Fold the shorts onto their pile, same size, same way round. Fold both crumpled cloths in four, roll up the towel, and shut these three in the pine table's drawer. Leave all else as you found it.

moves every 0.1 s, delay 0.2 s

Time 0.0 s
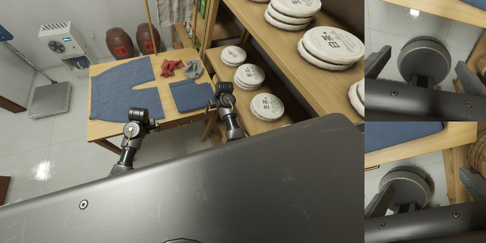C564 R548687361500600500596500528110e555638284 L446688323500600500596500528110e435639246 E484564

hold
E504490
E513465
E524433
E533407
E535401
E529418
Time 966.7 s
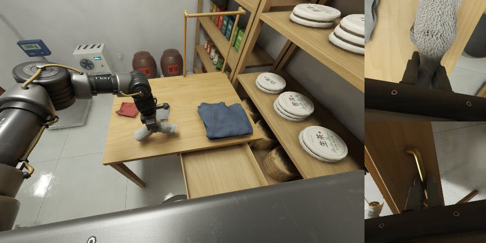C555 R558699258488554583510584447008e590607177 L459652346504600501523500403020e408557319 E491554

hold
hold
hold
L500500500
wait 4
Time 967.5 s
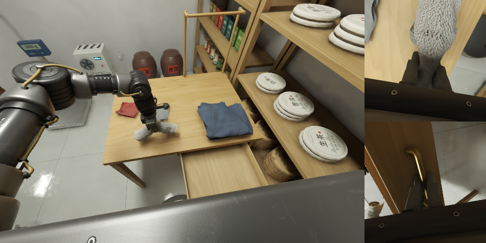C555 R558699258488554583510584447008e590607177 L459652346504600501523500403020e409557319 E491554

hold
L502500496500498500500
L505500491499496499500
L508500484499494498500
L510499479499492497500
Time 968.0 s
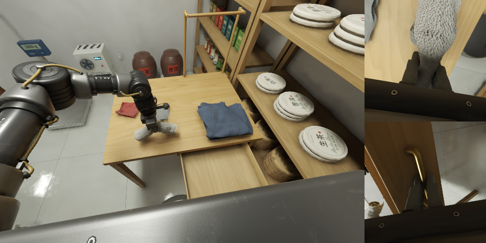C555 R558699258488554583510584447008e590607177 L459652345504600501524500403020e409557319 E491554

L513499473500489497500e494506498
L515499469499487496500e494506498
L517500467499486496500e495506498
L517500467499486495500
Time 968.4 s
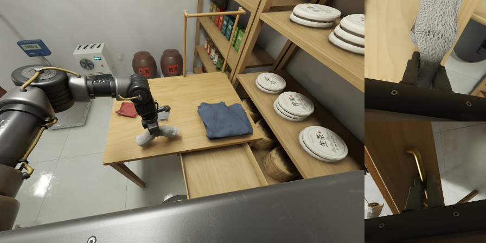C555 R558699258488554583510584447008e590607177 L463652338506600501533498406020e407559318 E491554

L517500469499486495500
L515500469499486495500
L514499471498486496497
L514500470498486496500
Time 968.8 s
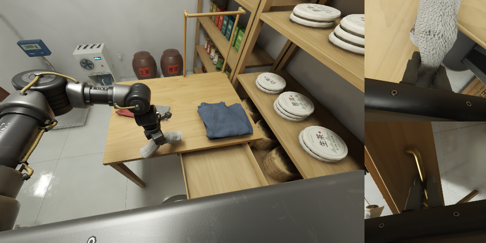C555 R558699258488554583510584447008e590607177 L469652326512599501550495413020e405563317 E491554

L514501471498486496500
L514503470497486495500
L513503471497486495500
L513504471497486495500
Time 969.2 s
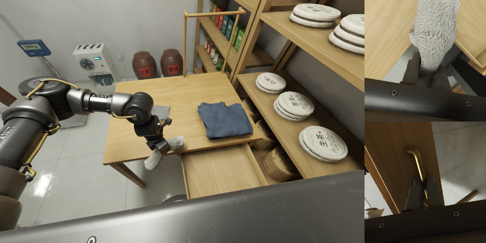C555 R558699258488554583510584447008e590607177 L475652315517598502564491424019e405567316 E491554

L512506473497486496500
L512507474497486496500
L513508477497486495500e507515497
L513508479498486495500
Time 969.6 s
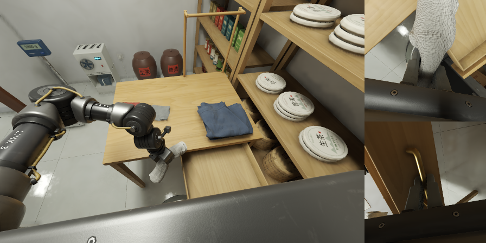C555 R558699258488554583510584447008e590607177 L480654304523597502576484437019e406573315 E491554

L514509484497486496500
L514511486497486497500
L517513490496486497500
L519516491496486498500
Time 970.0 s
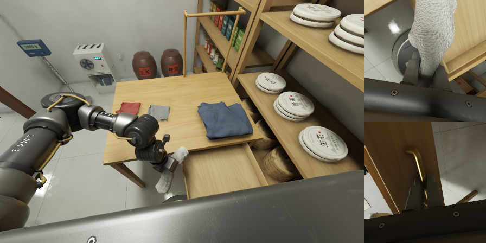C555 R558699258488554583510584447008e590607177 L485657296528596504585477453019e409579314 E491554

L521519494496486498500
L523521495496486499500e517530490
L524521498496486499500e515538484
L525520500496487499500e515541480
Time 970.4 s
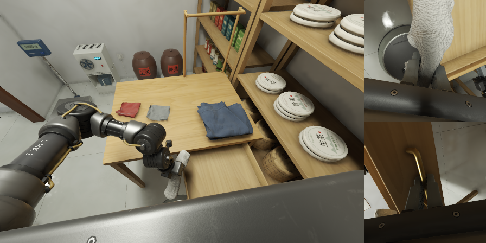C555 R558699258488554583510584447008e590607177 L492663293530595504591473470019e415587313 E491554

L525520502497488499500e516533483
L526520503497490499500
L525518503498492499500
L522515503498493499500
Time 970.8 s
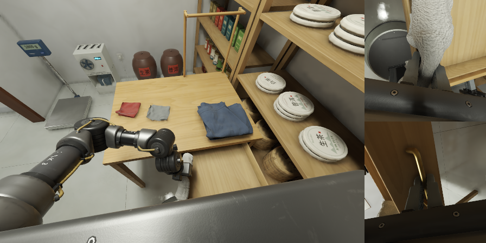C555 R558699258488554583510584447008e590607177 L501671293530595504595470487019e421601306 E491554

L517511502499494499500
L512507502499496500500
L506504501
hold
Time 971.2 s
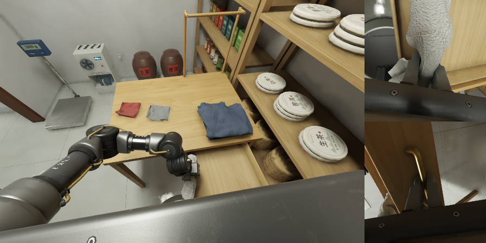C555 R558699258488554583510584447008e590607177 L509677294531595504595469497019e428606304 E491554

hold
L500499499
hold
hold
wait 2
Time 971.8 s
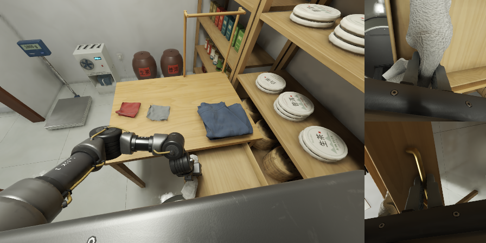C555 R558699258488554583510584447008e590607177 L511678294530595504595470499019e430606303 E491554

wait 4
L502500501500499500500
L505500502500499499500
L509499503
L512499504500499499500
L516499505500498499500
L518500506499497499500e513505496
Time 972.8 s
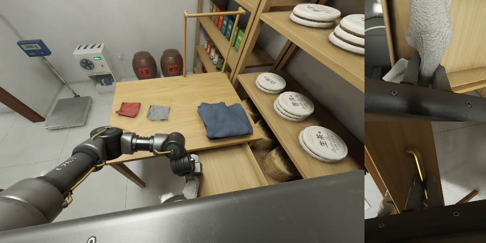C555 R558699258488554583510584447008e590607177 L513678295531595505595469499019e431606303 E491554

L519503505499497499500e513511491
L517507505499496499500e512516486
L514509504499496499500e511516486
L511510504499496499500e509514487
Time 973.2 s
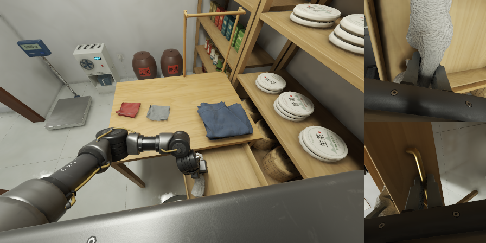C555 R558699258488554583510584447008e590607177 L520679297532595505595468502019e437609300 E491554

L508509503499497500500e507512490
L506507501e505510491
L503503500500498500500
hold
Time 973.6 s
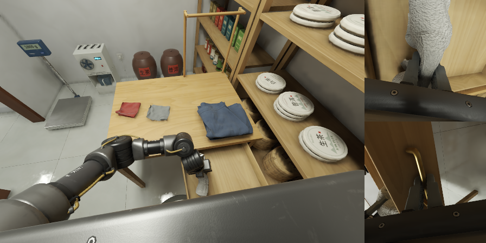C555 R558699258488554583510584447008e590607177 L524682299532595505594468507019e440614296 E491554

hold
hold
hold
hold
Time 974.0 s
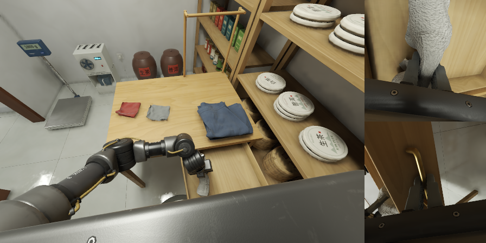C555 R558699258488554583510584447008e590607177 L524683299532595505594467508019e440615296 E491554

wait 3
L501502500
L501505500
L502509500499499501500
L502513500e505508491
L503517500499498502500e507512487
L502521500499498502500e507512487
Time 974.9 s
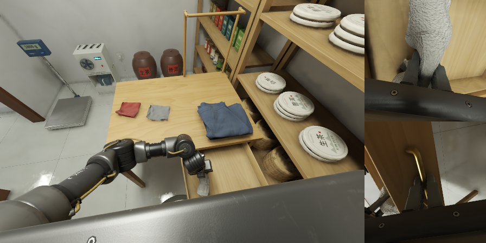C555 R558699258488554583510584447008e590607177 L525686299531595505594468509019e441616294 E491554

L501523500499498503500
L501522500499498503500
L501520499499498504500
L500517500
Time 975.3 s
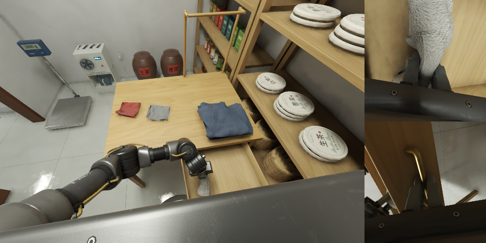C555 R558699258488554583510584447008e590607177 L526693299528596504595471511019e443619291 E491554

L499512500500499502500
L499508500500499501500
L500504499
L500502500500500501500
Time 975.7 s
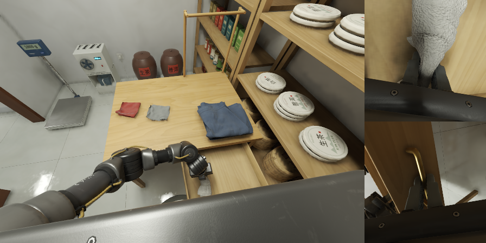C555 R558699258488554583510584447008e590607177 L526699299525597504596475512019e446620289 E491554

hold
hold
hold
hold
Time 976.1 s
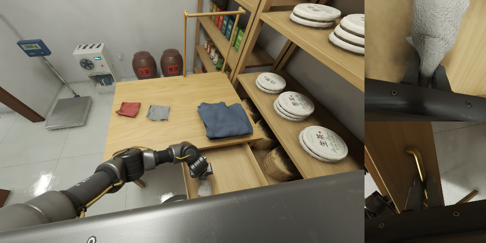C555 R558699258488554583510584447008e590607177 L526700299524597504596475512019e447620289 E491554

L500501499
L500502499
L500503499
L500503500
L499505500499500501500
L499505500
R500500500 L500500500500500500500
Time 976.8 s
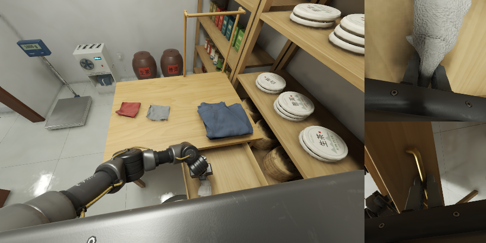C555 R558699258488554583510584447008e590607177 L526701299524597504596475512019e448620288 E491554

hold
hold
hold
hold
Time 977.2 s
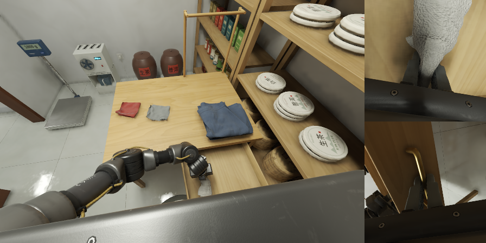C555 R558699258488554583510584447008e590607177 L526701299524597504596475512019e448620288 E491554

hold
L500500500500499501496
hold
L499500499
hold
L499500500499500500509
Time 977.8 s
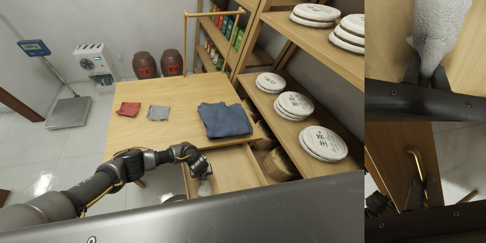C555 R558699258488554583510584447008e590607177 L526701299524597504596476513018e448620288 E491554

L500500500
L499499500500500500527
hold
L498498500500500500526
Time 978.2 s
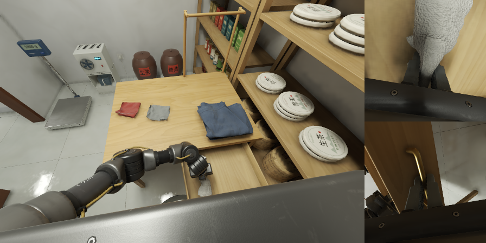C555 R558699258488554583510584447008e590607177 L526701299524597503596476513023e448620288 E491554

L499497499
L499496500500500500516
L500497500
L500497500500500500505
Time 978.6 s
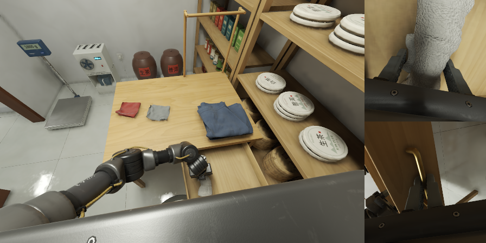C555 R558699258488554583510584447008e590607177 L525700299524597503596476513063e447620288 E491554

L500498500
hold
L500499500
hold
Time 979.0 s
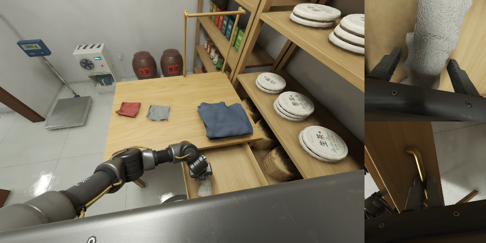C555 R558699258488554583510584447008e590607177 L525699299524597503596476513080e447620289 E491554

hold
L500500500
hold
L500499500
L499494500500501500500
L497488500501502500500e496502499
L495479500501504499500e493503498
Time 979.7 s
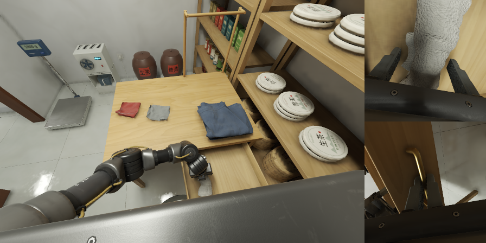C555 R558699258488554583510584447008e590607177 L525698299524597503596476513080e447620289 E491554

L493472499502505499500e492501501
L491466499503507499500e491492511
L489463500504510500500e490484519
L486464500505514500500e489475527
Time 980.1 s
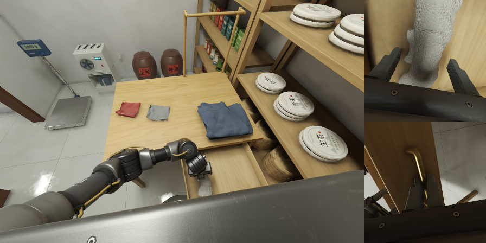C555 R558699258488554583510584447008e590607177 L523692299525597504596475508080e444621289 E491554

L484465501505516500497e487467532
L481469502506517501500e486462534
L480470503506518501500e486457534
L479473504507519501500e484455532
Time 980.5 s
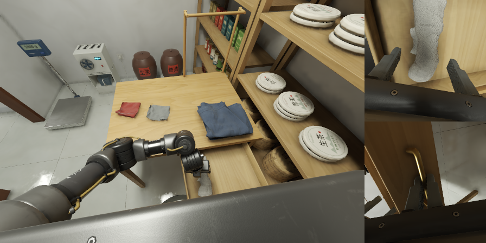C555 R558699258488554583510584447008e590607177 L518676299526596506596474488079e438609301 E491554

L478475505506518501500e483455529
L476478506506517501500e483457524
L474481508506517502495e482461519
L472483511506515504500e482467514
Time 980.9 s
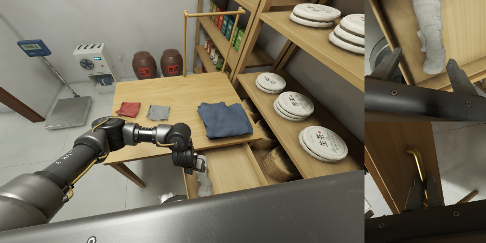C555 R558699258488554583510584447008e590607177 L511667300527596509591477467077e434597309 E491554

L471485516506513505500e483470511
L468486522506512506500e483465511
L466487527506512506496e478464510
L464488532505511506500e473469506
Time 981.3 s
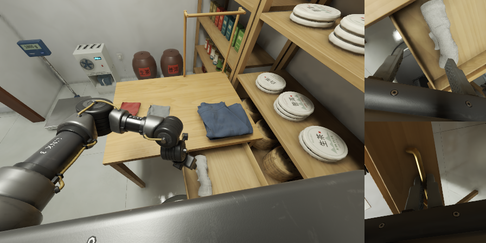C555 R558699258488554583510584447008e590607177 L501660304525596511584484447072e427583316 E491554

L463490534505511506500
L465493532505510505500
L470495528504508504497
L478497522503506503500
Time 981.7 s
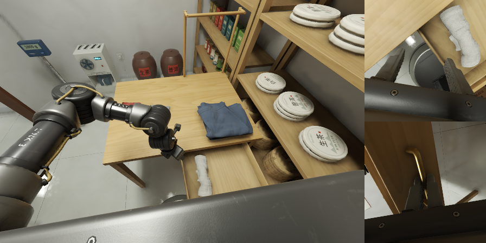C555 R558699258488554583510584447008e590607177 L486656317519597515574496433068e414570318 E491554

L485498516502504503500
hold
hold
L500500500
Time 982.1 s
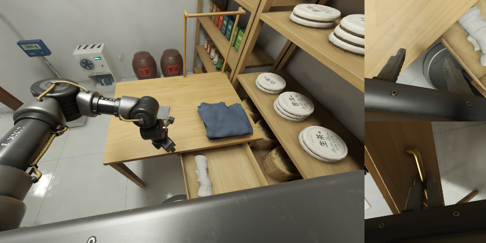C555 R558699258488554583510584447008e590607177 L478655324516597518569501428065e409568317 E491554

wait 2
L499500502501501500500
L499500504501503501500
L497500508502507502500
L496500512502510503500
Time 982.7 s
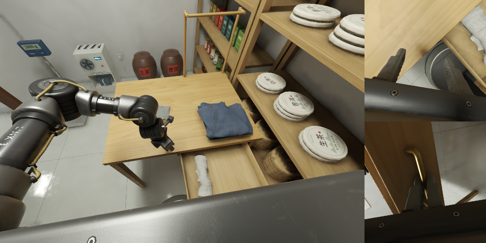C555 R558699258488554583510584447008e590607177 L477655325516597518568503427065e409568317 E491554

L494500516503514504500
L493500520503517505500
L493500522504519506500
L492500523504519506497e502490502
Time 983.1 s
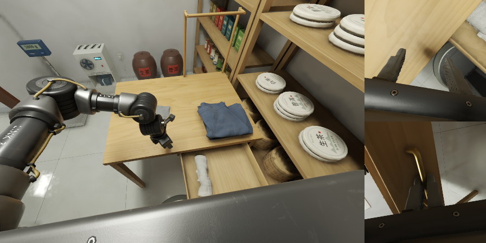C555 R558699258488554583510584447008e590607177 L475655330514597519557508418065e408567317 E491554

L493500522504520506500e503490502
L493500522504520506500e502490502
L493500521504520506500e503491502
L493500522504519506500
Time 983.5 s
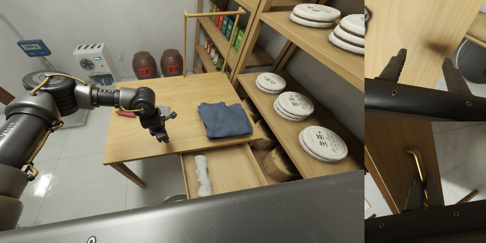C555 R558699258488554583510584447008e590607177 L472655338511597520533515407062e409563318 E491554

L493500522504519506500
L494500521504519506500
L493500521505520506500
L494500521505520506497
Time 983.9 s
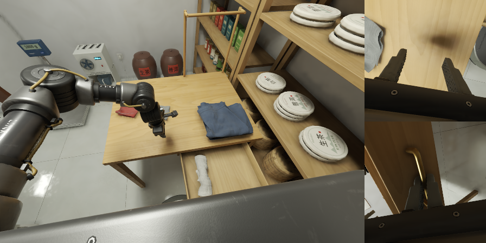C555 R558699258488554583510584447008e590607177 L470654347509597523504522403062e410559319 E491554

L494501520504520506500
L494501519504519506500
L494501520504519506500
L494501520504519506500e507491502
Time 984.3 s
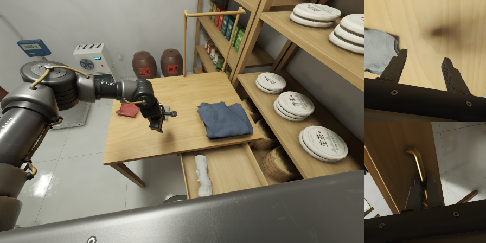C555 R558699258488554583510584447008e591607177 L468655354508596525480527406059e411558319 E491554

L495501519504520506500e507492502
L495500519504520506500
L495501519504520506500
L495500519504519506500
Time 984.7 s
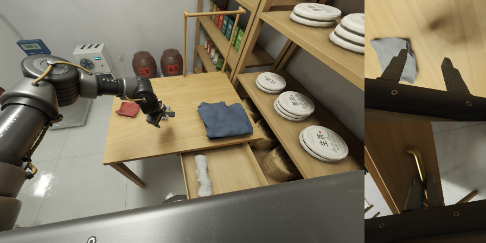C555 R558698258488554583510584447008e591606177 L465655362507596529454529416059e414554320 E491554

L495502517503519507500
L496502518503519507500
L496503517503519508500e506504500
L496504517503520508497e506505500
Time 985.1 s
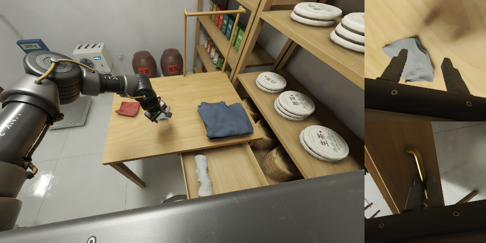C555 R558698258488554583510584447008e591606177 L464655369506595531432527432059e416553320 E491554

L495505516503519508500e505509500
L495506517503519507500e505508500
L496506516503519507500e504511500
L496506516503520508500e505513500
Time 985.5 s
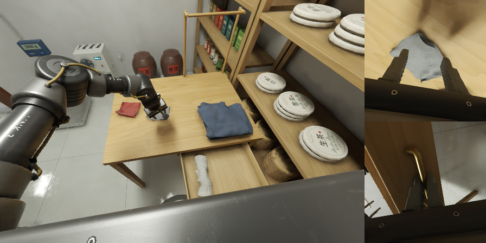C555 R558698258488554583510584447008e591607177 L462657375505594533415521452056e419556321 E491554

L497507515503520508500
L496506516503519507500
L496508515503519507500e507511500
L496508515503519508500e507513499
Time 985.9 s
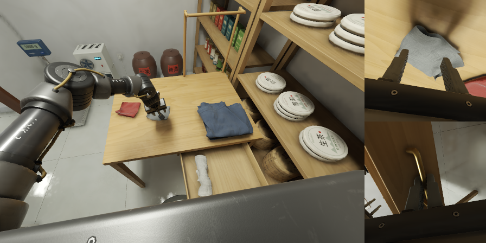C555 R558699258488554583510584447008e591607177 L460659381504594535404513476056e421560321 E491554

L498507514502518507500e508515499
L498506512502516506500e506512499
L498505509502512505500e503509498
L498504506502508503500
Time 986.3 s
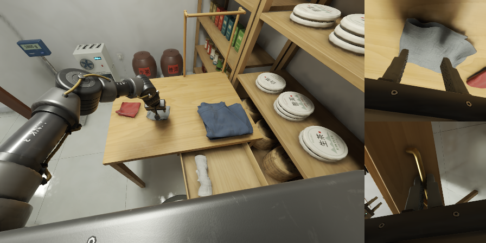C555 R558699258488554583510584447008e590607177 L459663387504593537400503503056e424565320 E491554

L499502504501505502500
hold
hold
hold
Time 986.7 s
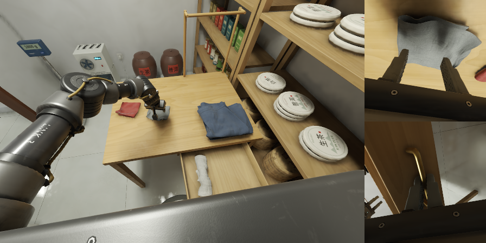C555 R558699258488554583510584447008e591607177 L459664389504593538401500511056e425567320 E491554

L500502500
L500504501
L501507503
L501509504
L501511505
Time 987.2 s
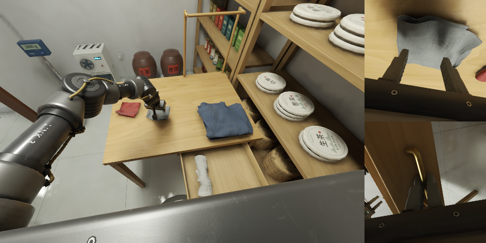C555 R558699258488554583510584447008e590607177 L459665389504593538401500511056e425567320 E491554

L500511505
L501510505
L501510504
L501509504
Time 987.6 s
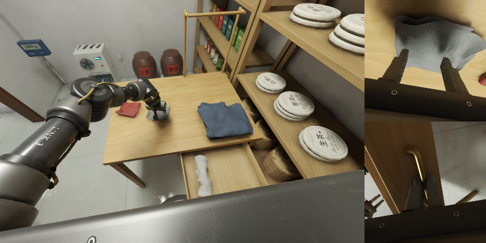C555 R558699258488554583510584447008e590607177 L459668391504593538401500511056e429571319 E491554

L500506503500499500500
L501504501
hold
hold
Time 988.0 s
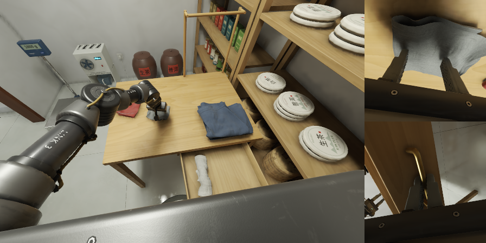C555 R558699258488554583510584447008e590607177 L459672393504593538401500511056e433575318 E491554

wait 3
L500500501
hold
L500501500
hold
